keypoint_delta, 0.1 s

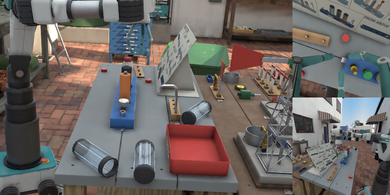R -7 426 1713, 0 100 0, -16 0 -99, 44, tips 0 -28 199, 25 14 199, -25 15 199. Base. Camera 574, 2 36 93, 100 -6 0

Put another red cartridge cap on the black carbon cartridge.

R531568499502500505501501496t500499499i501501500m500500500 B500500500
